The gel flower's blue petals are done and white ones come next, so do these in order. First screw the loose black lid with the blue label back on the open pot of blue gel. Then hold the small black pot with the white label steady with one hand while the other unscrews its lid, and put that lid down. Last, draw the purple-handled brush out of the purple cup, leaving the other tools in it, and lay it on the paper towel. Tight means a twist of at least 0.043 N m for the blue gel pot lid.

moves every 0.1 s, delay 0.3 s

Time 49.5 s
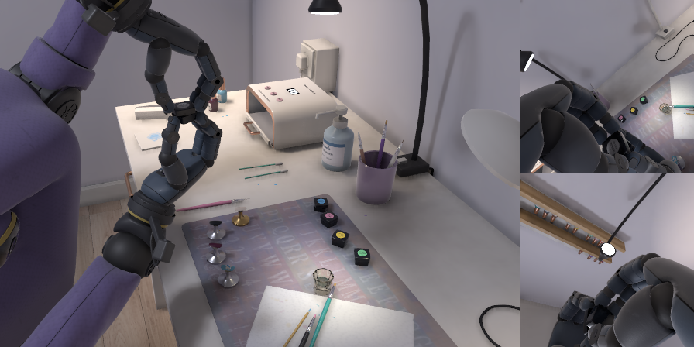C531 R475570394500400500571500571017t517524605i526557606m507557606e422617315 L476563394500600500408500460022t517479606i526442607m507442607e452521461

Lt500502500i500497500m500497500
L498498499t500504500i500495500m500495500
Lt500504500i500495500m500495500
Lt500502500
hold
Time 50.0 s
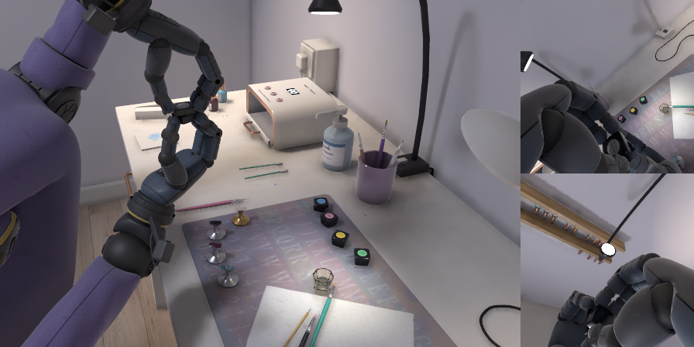C531 R475570394500400500571500571017t517524605i526557606m507557606e422617315 L476563394500600500408500461025t517481606i526441607m507441607e452521461

hold
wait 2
L499497500
L499494500
L498493499500508500500e506506505
L498496499500520500500
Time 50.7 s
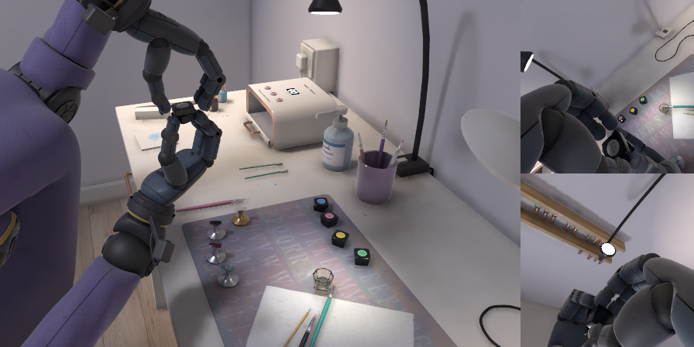C531 R475570394500400500571500571017t517524605i526557606m507557606e422617315 L476563394500600500408500461033t517484606i526436607m507436607e452521461

L499499500500533500500
L499500499500544500500
L499499499500549500500e515533533
L498499499500550500500
L498499499500550501500
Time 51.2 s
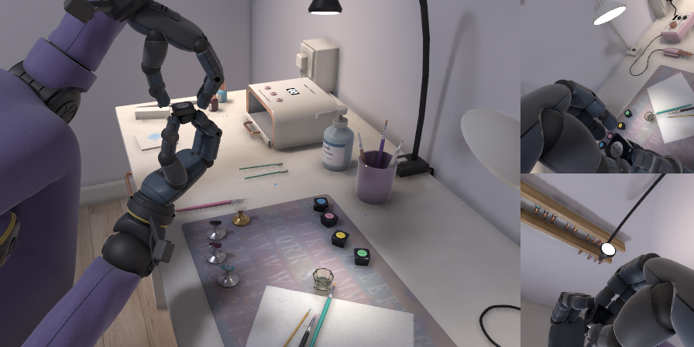C531 R475570394500400500571500571017t517524605i526557606m507557606e422617315 L476561394500600500400500497033t517484606i526436607m507436607e454525468

L497499499500549500500e512531517
L498499499500549500500
L498499499501549500500
L498498499501549500500e515518495
L498498500500549500500
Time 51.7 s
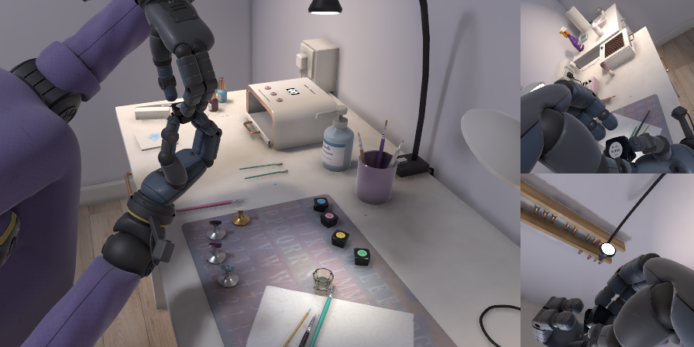C531 R475570394500400500571500571017t517524605i526557606m507557606e422617315 L475561394500600500438500579033t517484606i526436607m507436607e460542482

L498499500500549500500
L498499500500550499500e519508475
L498499500500551499500
L498499500500551500500e520506463
L498499500500548500500
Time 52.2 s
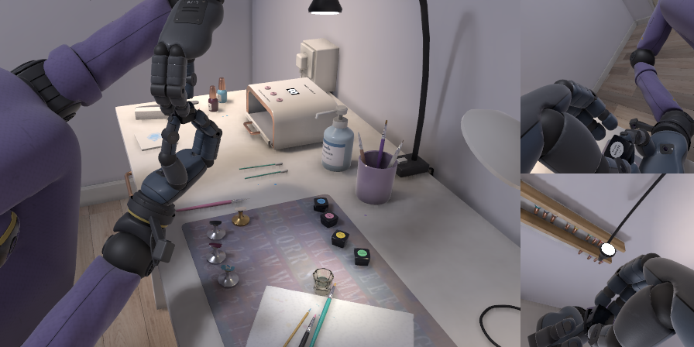C531 R475570394500400500571500571017t517524605i526557606m507557606e422617315 L475561394499600500525500597033t517484606i526436607m507436607e468551480

L498499500500540500500
L498498500500528499500
L498499500500514499500
hold
hold
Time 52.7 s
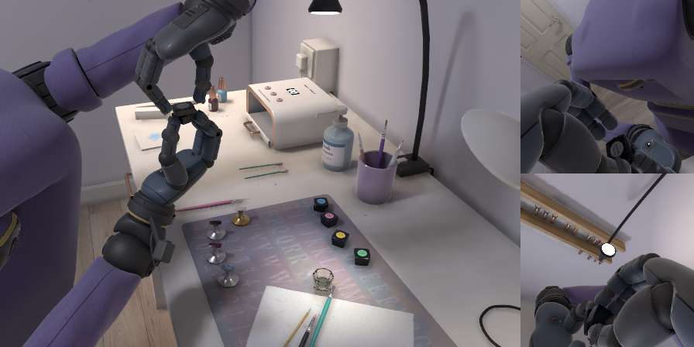C531 R475570394500400500571500571017t517524605i526557606m507557606e422617315 L475562394499600500589501546033t517484606i526436607m507436607e476553462

L499502499t500495500i500504500m500504500
L498505499t500494500i500505500m500505500
L498504499t500494500i500505500m500505500
L498501500t500499500i500501500m500500499
Lt500497499i500500499m500499499
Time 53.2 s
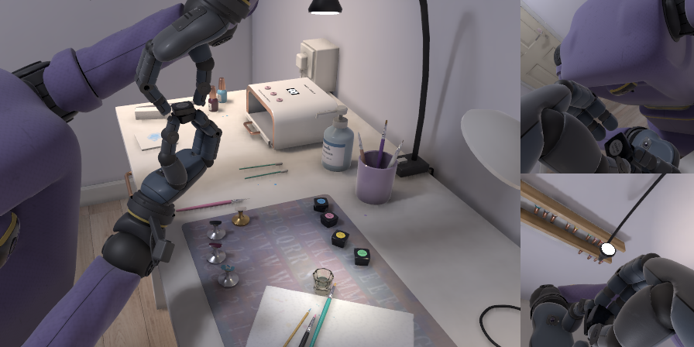C531 R475570394500400500571500571017t517524605i526557606m507557606e422617315 L475563394500600500592500539028t517482606i526438607m507438607e477553460

hold
Lt500496499i500502500m500501500
L498499499500498500500
L498499499500487500500
L498499499500474500500
L498498499500461500500
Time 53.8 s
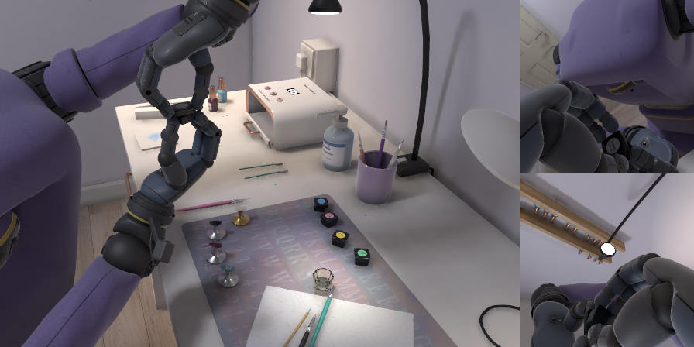C531 R475570394500400500571500571017t517524605i526557606m507557606e422617315 L475564394500600500592500539024t516479605i526440606m507440606e477553460

L499499499500453500500
L499499499500449500500t501496500
L499499499500449500500e483497529
L499498499500450500500
L499498499500450500500
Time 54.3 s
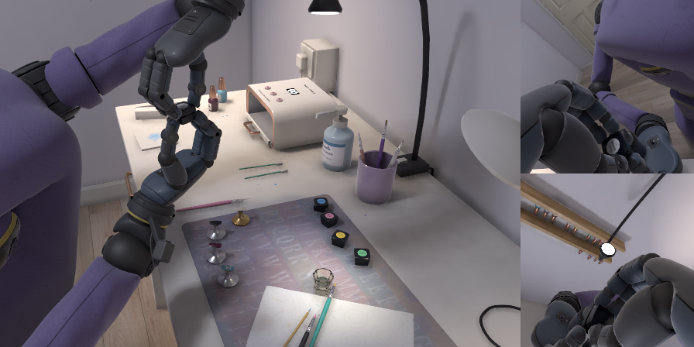C531 R475570394500400500571500571017t517524605i526557606m507557606e422617315 L475564394500600500558500581023t516480605i526441606m507441606e472552473

L499499499499451500500e486488509
L499499499499452499500
L499498499500452500500
L498498499500452500500e491474487
L499498500500456500500
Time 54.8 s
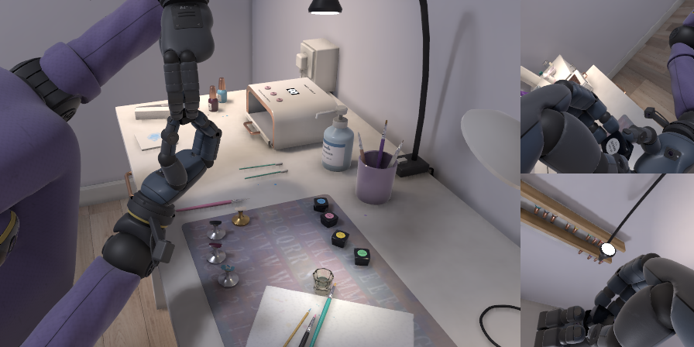C531 R475570394500400500571500571017t517524605i526557606m507557606e422617315 L476563394500600500468500595023t516479606i526441606m507441606e462547484

L499499500500463500500
L499499500499475500500
L499498499500489500500
hold
L498497499500500500500
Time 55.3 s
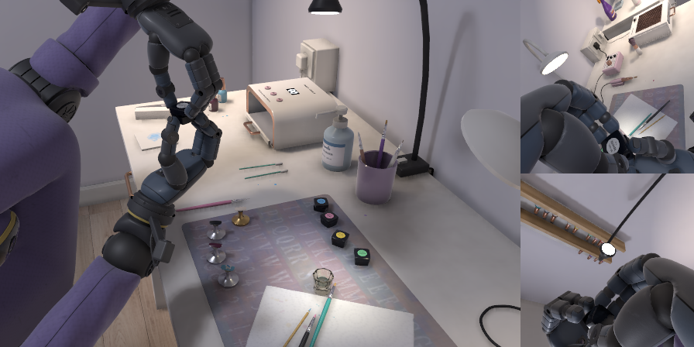C531 R475570394500400500571500571017t517524605i526557606m507557606e422617315 L476563394500600500409500541023t517479606i526441606m507441606e456534479

L498494499
L498491499
L498490499
L498489500i500503500m500502500e502500497
L499490500
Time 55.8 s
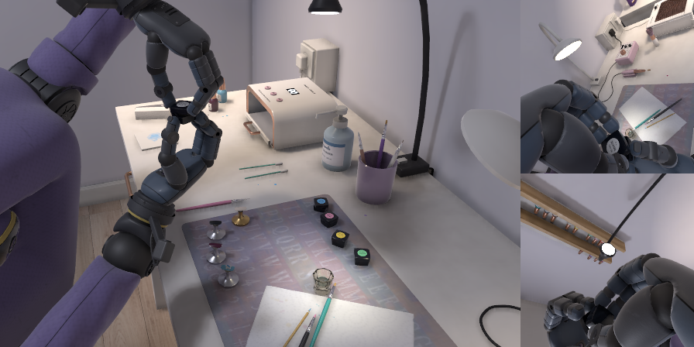C531 R475570394500400500571500571017t517524605i526557606m507557606e422617315 L476562394500600500405500532023t517479606i526441606m507441606e455532477

hold
hold
L499498501
L505498507
L513498514
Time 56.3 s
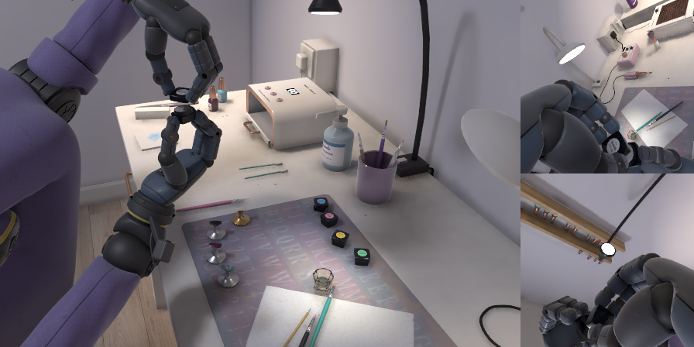C531 R475570394500400500571500571017t517524605i526557606m507557606e422617315 L476558394500600500405500532022t517479606i526441607m507441607e455531476

L519501521
L521507526
L520521527500501500500
L518533526500502500500e505535524
L517539524e504537524
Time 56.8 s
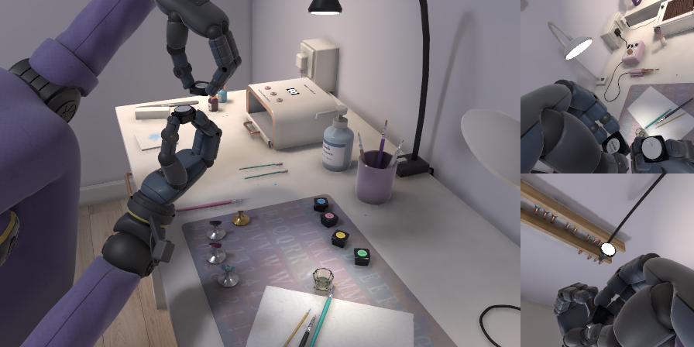C531 R475570394500400500571500571017t517524605i526557606m507557606e422617315 L483559401500600500405500532022t517479606i526441607m507441607e455535481

L516541522501502499500e501536523
L514543519500503499500e498533519
L513545514500503500500e499533516
L512546510500504500500
L512548507500505500500
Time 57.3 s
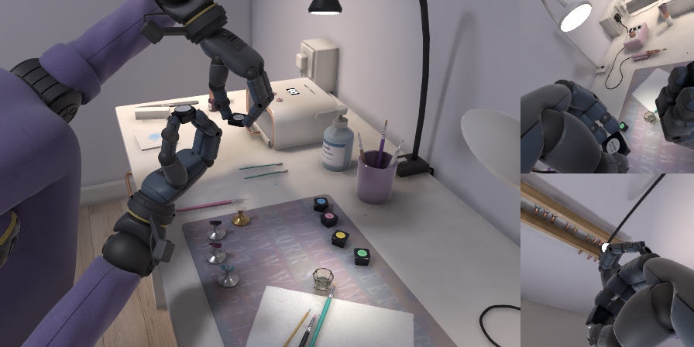C531 R475570394500400500571500571017t517524605i526557606m507557606e422617315 L493579415500600500407500536022t517479606i526441607m507441607e456553495

L512548507500504499500
L513547509500502499500
L513546512
L514545514
L513544513
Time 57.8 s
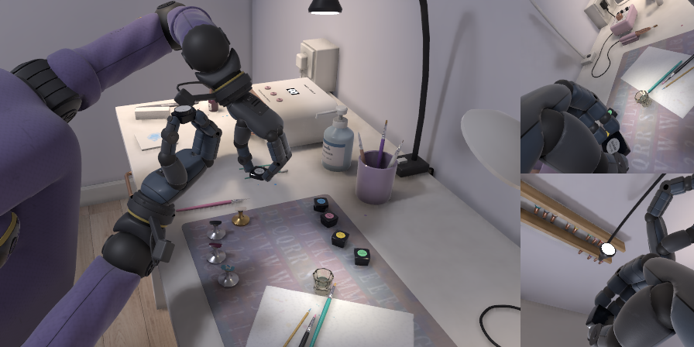C531 R475570394500400500571500571017t517524605i526557606m507557606e422617315 L500606421500600500409500542022t517479606i526441607m507441607e454569502

L510542510
L505535505
L501527502
L499518500
L499511500
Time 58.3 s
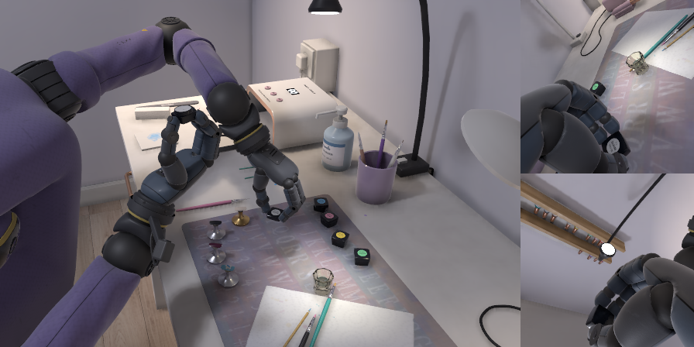C531 R475570394500400500571500571017t517524605i526557606m507557606e422617315 L507631427500600500409500542022t517479606i526441607m507441607e452577505

L499504499
hold
L499498500t499496499i500502499
hold
hold
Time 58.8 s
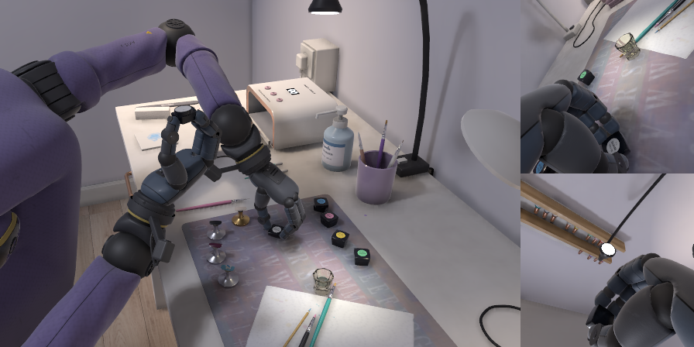C531 R475570394500400500571500571017t517524605i526557606m507557606e422617315 L507639427501600500410500543022t517479606i526441607m507441607e453578504

hold
hold
L499497500
hold
hold
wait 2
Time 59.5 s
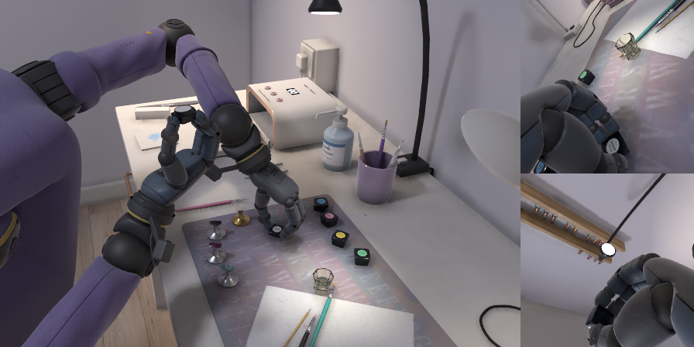C531 R475570394500400500571500571017t517524605i526557606m507557606e422617315 L507639428501600500409500542022t516478606i526441607m507441607e453578504

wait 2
L499498499500500501500
L499499499t501497499
L499501500
L499503500
L499503500
L499503500
L498503499
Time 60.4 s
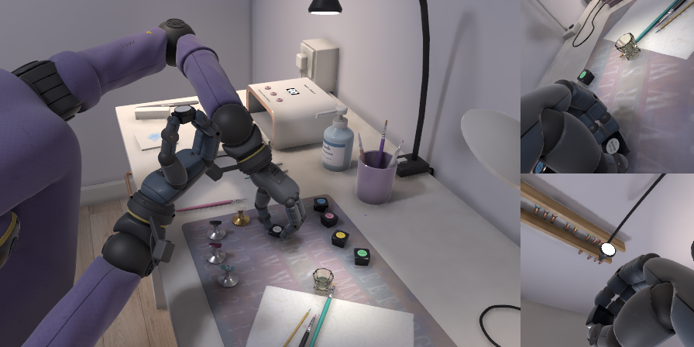C531 R475570394500400500571500571017t517524605i526557606m507557606e422617315 L508639427500600500409500542022t516479605i526441607m507441607e453578504

L499498500
L498498500
hold
hold
hold
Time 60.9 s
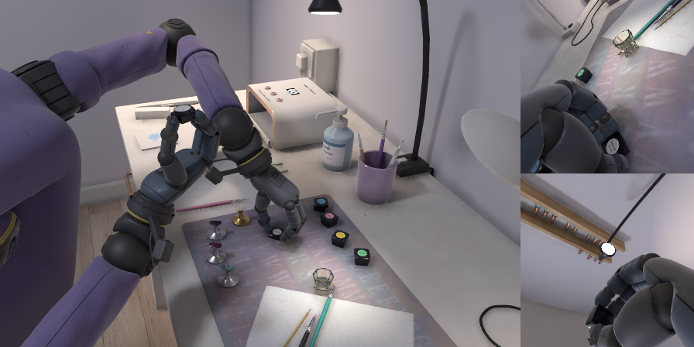C531 R475570394500400500571500571017t517524605i526557606m507557606e422617315 L508641428500600500409500542022t516479605i526441606m507441606e454578504

hold
Lm500501500
Lt500499500i500501500m500501500
Rt500517495 Lt500501500i500499500m500499500
L499497499t500503500i500497500m500497500
Lt500505500i500495500m500495500
L499498500t500506500i500494500m500494500
Lt500504500
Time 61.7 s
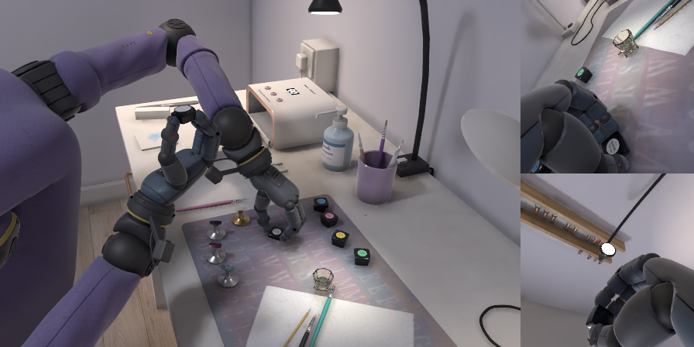C531 R475570394500400500571500571017t516524605i526557606m507557606e422617315 L507640428500600500409499542024t516480605i526441607m507441607e454578504

hold
Lt501501500
hold
L499497499
L499493499
L498488500
L498480500
